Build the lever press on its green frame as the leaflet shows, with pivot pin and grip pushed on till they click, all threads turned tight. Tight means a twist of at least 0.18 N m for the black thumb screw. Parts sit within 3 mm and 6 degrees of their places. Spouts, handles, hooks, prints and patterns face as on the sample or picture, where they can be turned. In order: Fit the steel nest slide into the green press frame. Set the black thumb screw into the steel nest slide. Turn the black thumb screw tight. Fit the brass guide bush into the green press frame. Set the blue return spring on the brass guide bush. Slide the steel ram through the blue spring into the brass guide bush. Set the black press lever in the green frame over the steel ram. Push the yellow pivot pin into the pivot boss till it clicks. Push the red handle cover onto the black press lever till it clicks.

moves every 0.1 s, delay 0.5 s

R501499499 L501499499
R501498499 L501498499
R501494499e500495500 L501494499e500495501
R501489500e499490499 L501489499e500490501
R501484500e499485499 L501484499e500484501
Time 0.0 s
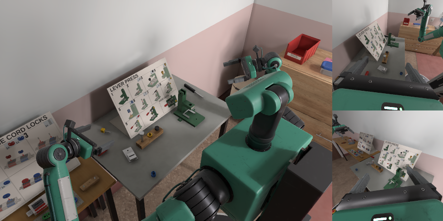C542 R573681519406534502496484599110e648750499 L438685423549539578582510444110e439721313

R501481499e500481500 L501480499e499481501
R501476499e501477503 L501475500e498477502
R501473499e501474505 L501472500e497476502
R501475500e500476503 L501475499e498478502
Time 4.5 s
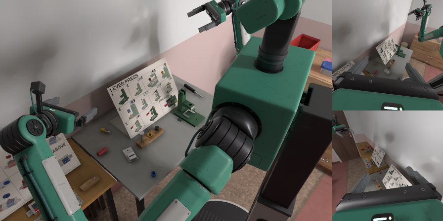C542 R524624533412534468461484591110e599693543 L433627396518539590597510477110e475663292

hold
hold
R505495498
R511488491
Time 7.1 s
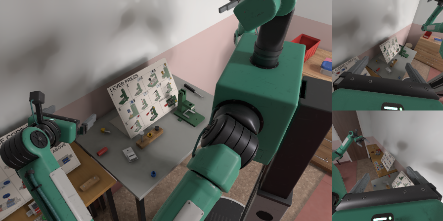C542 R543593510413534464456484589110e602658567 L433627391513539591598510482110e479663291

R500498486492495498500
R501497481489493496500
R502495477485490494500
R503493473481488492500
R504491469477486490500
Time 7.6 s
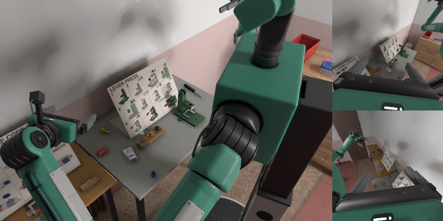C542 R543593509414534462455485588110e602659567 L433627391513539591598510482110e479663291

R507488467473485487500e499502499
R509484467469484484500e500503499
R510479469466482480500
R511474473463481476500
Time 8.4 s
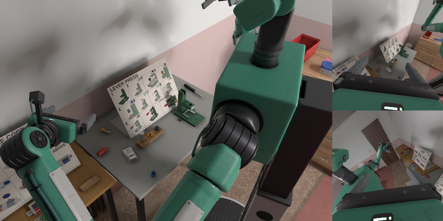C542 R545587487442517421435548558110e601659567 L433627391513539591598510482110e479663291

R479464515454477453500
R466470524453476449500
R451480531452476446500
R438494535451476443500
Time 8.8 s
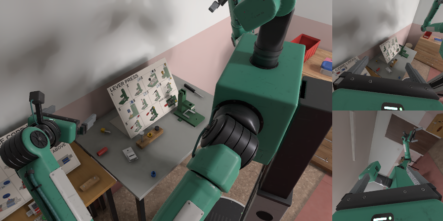C542 R547573479468485406459591499110e600659567 L433627391513539591598510482110e479663291

R428513535450477441500
R422534532450478440500
R420556527450480439500e497504498
R424578520451483437500e499502499
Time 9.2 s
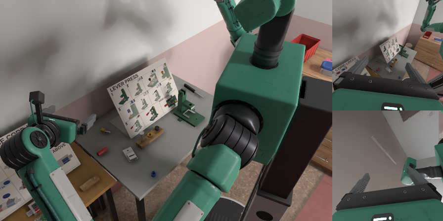C542 R536559486472444422534570437110e599660567 L433627391513539591598510482110e479663291

R435596510452487437500e499501499
R447611502455491437500e497502499
R455620499463497440500e490508497
R457626500477501445500e476517492
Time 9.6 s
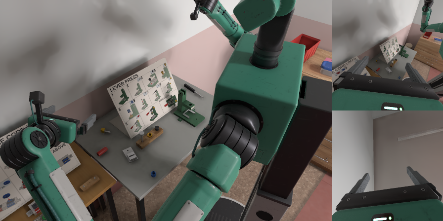C542 R505567501437437455575467443110e597662566 L433627391513539591598510482110e479663291

R459629496490499450500e464525487
R469628484498494453500e458527484
R486620470502488456500e457525482
R503607461503483459500e459522480
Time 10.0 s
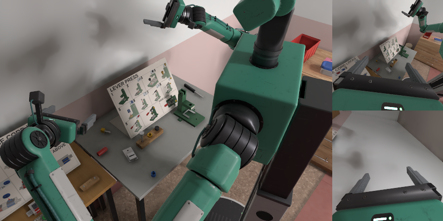C542 R478609505406486470514401503110e596665565 L433627391513539591598510482110e479663291

R517594456503480462500e461520479
R526579456503479466500e464517479
R531566459502478470500
R533553464501478473500
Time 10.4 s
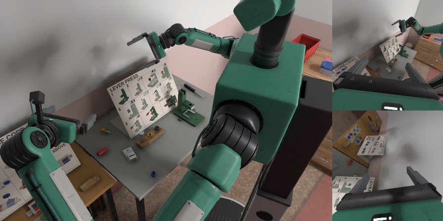C542 R463662501419547464445418516110e580675559 L433627391513539591598510482110e479663291

R532541469501479477500
R530531474501481480500
R528524479500483483500
R524517485500486486500
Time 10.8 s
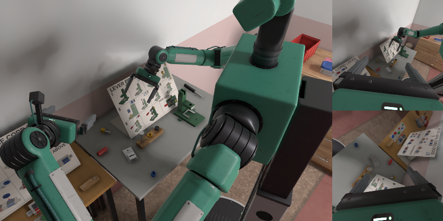C542 R469700483466580450410457492110e566683550 L433627390513539591598510482110e479663291

R519511489500489490500
R513507492500492493500
R509504496500495496500
hold
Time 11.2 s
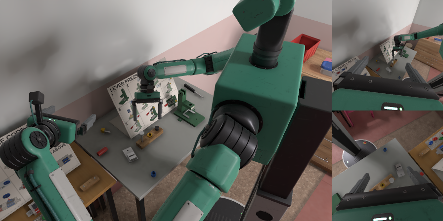C542 R482717470509584447408487464110e556686543 L433627390513539591598510482110e479663291

hold
R501499501500500500500
hold
hold
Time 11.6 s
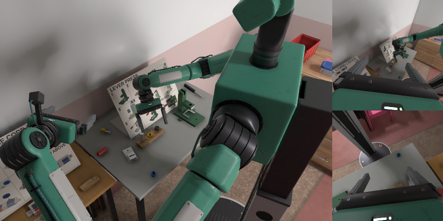C542 R488722465528581449413499451110e552688540 L433627390513539591598510482110e479663291

hold
hold
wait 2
R495500501500500500460
R487500500500500500460
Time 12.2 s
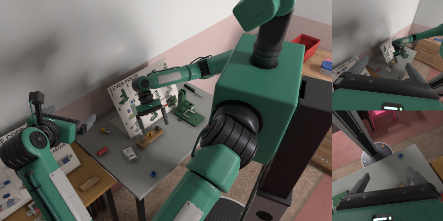C542 R489722465530581449414500450110e552688540 L433627390513539591598510482110e479663291

R473499499500500500460
R460499498500500500478
R451499498
R448502497
R455510498
R465521498
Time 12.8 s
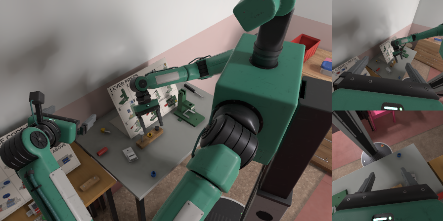C542 R485723465530581449414500450065e550687539 L433627390513539591598510482110e479663291

R478536499500500501500
R489546500
R496550501e494508481
R497547501e494506481
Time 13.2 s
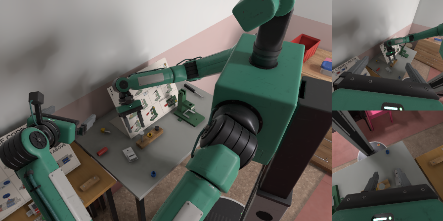C542 R462724464530581449414501449054e531683527 L433627390513539591598510482110e479663291

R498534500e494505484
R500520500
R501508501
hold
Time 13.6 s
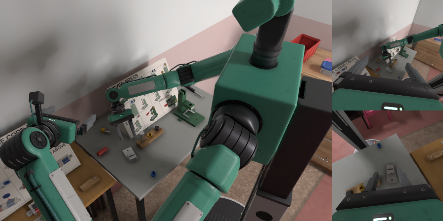C542 R455742464530581449414500449054e527685518 L433627390513539591598510482110e479663291

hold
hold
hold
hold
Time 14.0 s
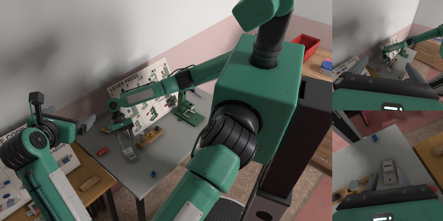C542 R454753463530581449414500450054e526687514 L433627390513539591598510482110e479663291

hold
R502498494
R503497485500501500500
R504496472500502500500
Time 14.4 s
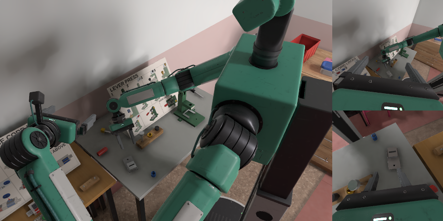C542 R454753464530581449414500450054e526687514 L433627390513539591598510482110e479663291

R504496464500503500500
R504496467
R503496479
R502497490
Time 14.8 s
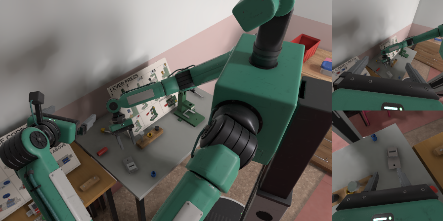C542 R454752461529581449413500450054e526688513 L433627391513539591598510482110e479663291

R501499498499501500500
hold
R502499501
hold
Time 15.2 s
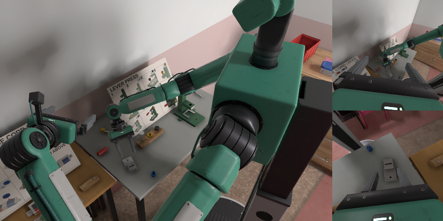C542 R455751449528581449412500452054e526690510 L433627390513539591598510482110e479663291

hold
R502502499
R503506497
R506511494
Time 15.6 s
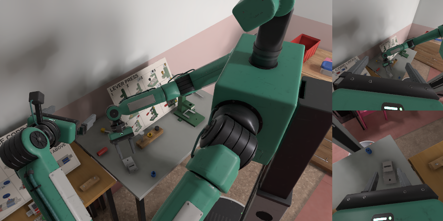C542 R455751448528581448412500453054e526690509 L433627391513539591598510482110e479663291

R507514492
R507516491501500500500
R506514492
R505513492
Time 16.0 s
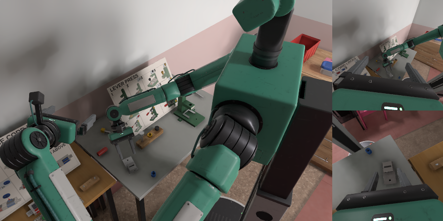C542 R455752447528581448412500453054e526691508 L433627390513539591598510482110e479663291

R505512494500500501500
R504508496
R503504498
R502501499e496497498
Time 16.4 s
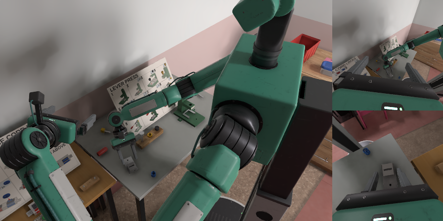C542 R457759443528581448412501453054e527693505 L433627390513539591598510482110e479663291

Re496497499
hold
R501499501500500500472
hold
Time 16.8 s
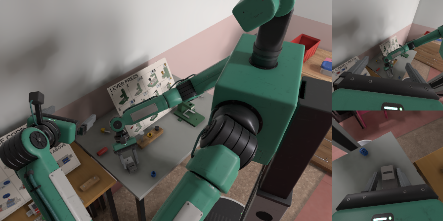C542 R458763441528581448412500453054e527695503 L433627390513539591598510482110e479663291

R501499500
hold
hold
hold
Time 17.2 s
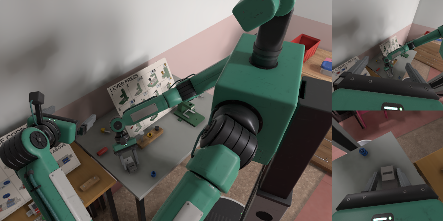C542 R459763441528581449412500453049e527694503 L433627390513539591598510482110e479663291

R502496500
R502491501500499500500
R506482504501495501500
R510475509503490503500
R519470518507482506500
R527468526510473508500
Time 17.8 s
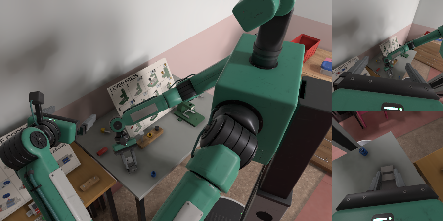C542 R459763441528581449412500453036e527694503 L433627390513539591598510482110e479663291

R532468531511467511500e501481535
R533469532511465513500e504478538
R533469532509464514500e508478539
R533469532507464514500e511477539
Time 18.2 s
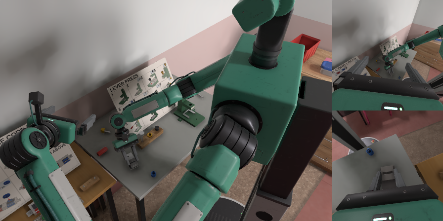C542 R463754444531585458420499440036e528692510 L433627390513539591598510482110e479663291

R534472532504462514500e517477541
R535477532502460514500e523477542
R538485534500456512500e530477543
R542492536499454508500e536476543
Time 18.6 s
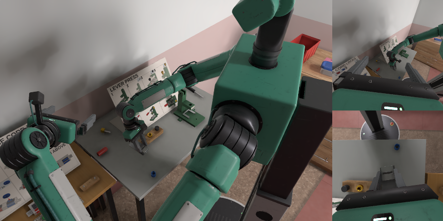C542 R476742457527595487457500410036e531684526 L433627390513539591598510482110e479663291

R544497537498452505500e541475541
R545499537498452504500e545474538
R546503536500452500500e541475532
R546506536503453497500e535477524
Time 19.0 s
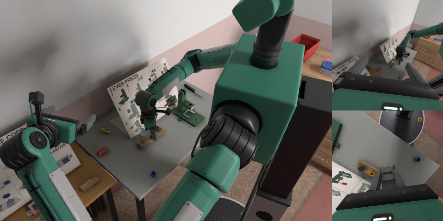C542 R491733470510600502514500401036e541674544 L433627390513539591598510482110e479663291

R543509536507454495500e529479519
R542511537510455496500e526481514
R542512536513456497500
R541512536514457499500
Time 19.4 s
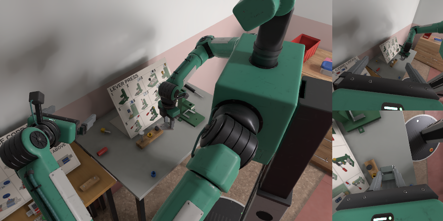C542 R509733485502600504574501433036e559664560 L433627391513539591598510482110e479663291

R537513534515459501500
R533515532516462503500
R529518528517465507500
R525519525516468509500e541503500
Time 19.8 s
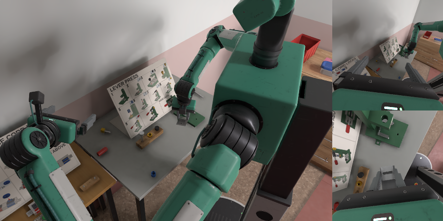C542 R527738500500598518600501493036e572656566 L433627391513539591598510482110e479663291

R519519521514474509500e544507498
R514520518511480508500e535506497
R505520513506487506500
R498518509503494503500
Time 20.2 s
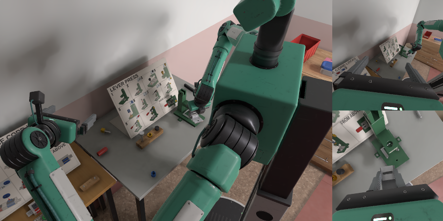C542 R541745514480591536588501547036e586653569 L433627391513539591598510482110e479663291

R495513505
R497508503
hold
hold
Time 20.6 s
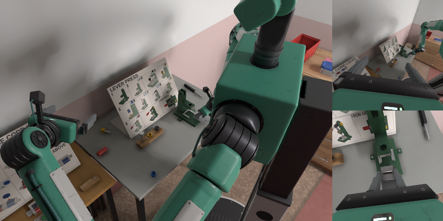C542 R547754521458582540569500572036e600655568 L433627391513539591598510482110e479663291

hold
hold
hold
hold
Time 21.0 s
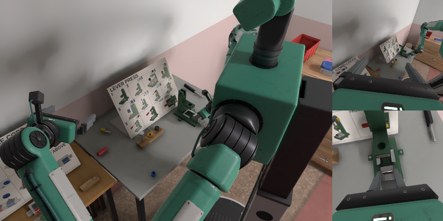C542 R545758523458581540569500573036e599657568 L433627391513539591598510482110e479663291

R500499499
hold
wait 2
R501500500
R500501501499500500500
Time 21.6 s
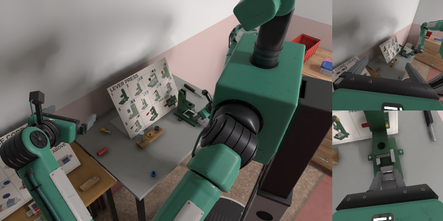C542 R545758523458581540569500573036e599657568 L433627391513539591598510482110e479663291

R498503502498499500500
R496503504
R493502506
R490500509
R487500513
R484500516
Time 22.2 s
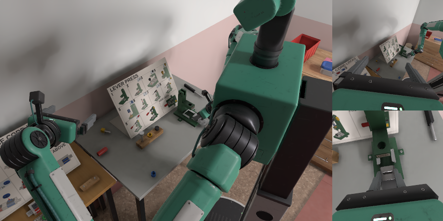C542 R545759523458582539569501573036e598657568 L433627391513539591598510482110e479663291

R485499515
R488499512
R492499508
R496499504
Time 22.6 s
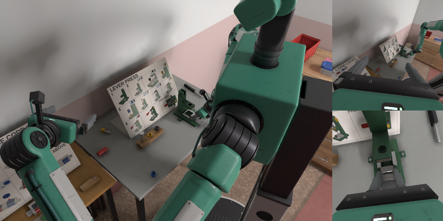C542 R542760526458582538568501573036e598655568 L433627390513539591598510482110e479663291

R497499503
hold
hold
R498499503499501500510
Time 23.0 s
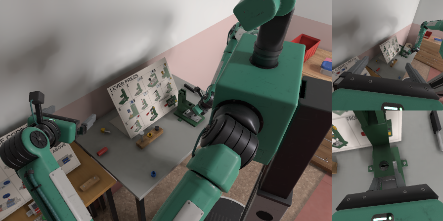C542 R535760532457582538568501573036e597654569 L433627391513539591598510482110e479663291

hold
hold
hold
hold
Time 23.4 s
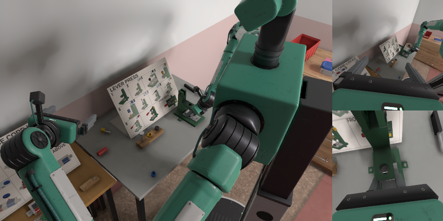C542 R535760532457582538568501574036e597654569 L433627390513539591598510482110e479663291

R504498497
R507496494e498499500
R512492489
R515488483
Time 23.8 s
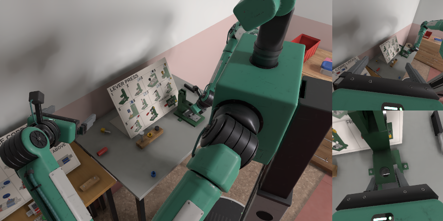C542 R534760533457582538568502573046e597653569 L433627391513539591598510482110e479663291

R514485474
R507483465
R494480455
R483478448501500500500e458529489
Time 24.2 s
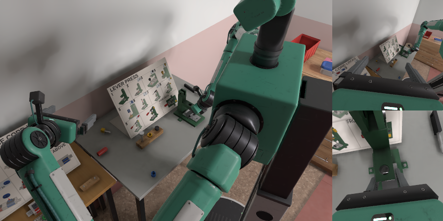C542 R536759531458582538568502573046e597653569 L433627391513539591598510482110e479663291

R478477444e448534483
R477478444e445535478
R475479445e445535472
R470481448e445532467
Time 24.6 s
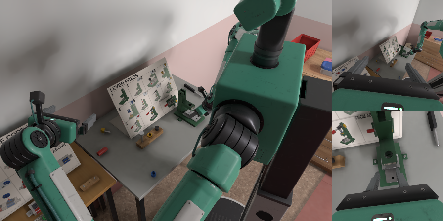C542 R540752519458582538568502573046e594657568 L433627391513539591598510482110e479663291

R462487455e447525466
R453493463e450517467
R446497468e453511467
R444498470500501500500e457507468
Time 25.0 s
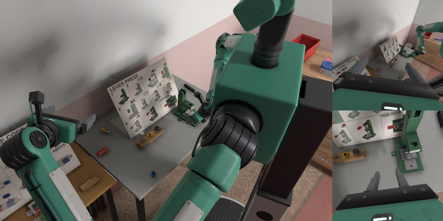C542 R531744499458582539568501573046e578668562 L433627391513539591598510482110e479663291

R447499472e461504469
R452498475
R466499482
R481499490
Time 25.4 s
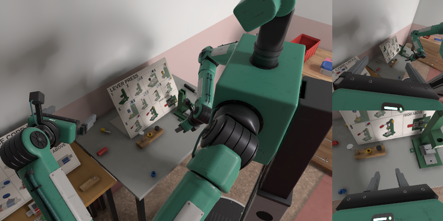C542 R512738478458582539568500573046e550680545 L433627390513539591598510482110e479663291

R493499496
hold
hold
hold
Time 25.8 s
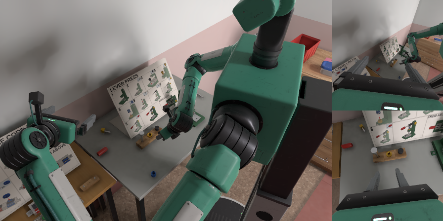C542 R490738467459582540569500572046e536682534 L433627390513539591598510482110e479663291

hold
hold
hold
R502500501
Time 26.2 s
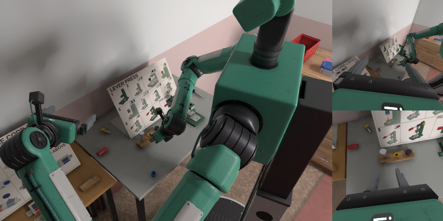C542 R487738465459582539569500572046e535682532 L433627391513539591598510482110e479663291

hold
R502499501
hold
hold
B499497500
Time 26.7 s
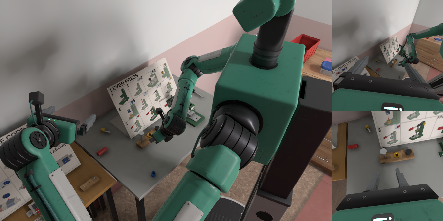C542 R487738465458582539569500573046e535682532 L433627390513539591598510482110e479663291

B495487500
B490472500
B486459500
B483449499
B481444499
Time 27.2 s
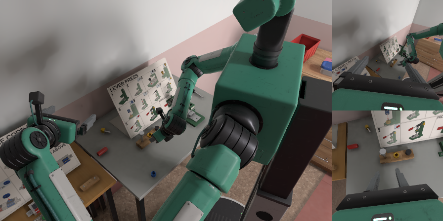C542 R487738466458582539569500573046e535682533 L433627390513539591598510482110e479663291

B480442499
B482446500
B484454500
B488466500
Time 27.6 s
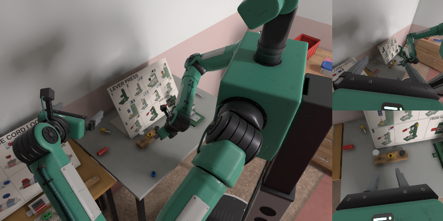C542 R496738475458582539569500573046e547681545 L442627400513539591598510482110e490663303

B493480499
hold
hold
hold
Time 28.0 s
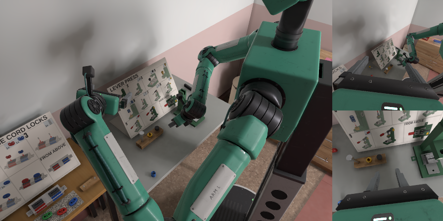C542 R514738494458582539569501572046e563682562 L460627419513539591598510482110e506663320

hold
hold
hold
hold
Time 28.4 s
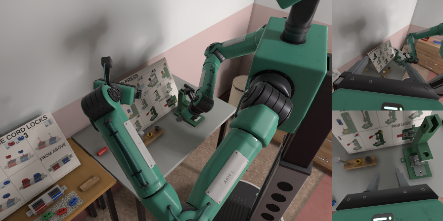C542 R520738500458582539569501572046e567682566 L466627425513539591598510482110e510663324

hold
hold
hold
R495501501498500498497
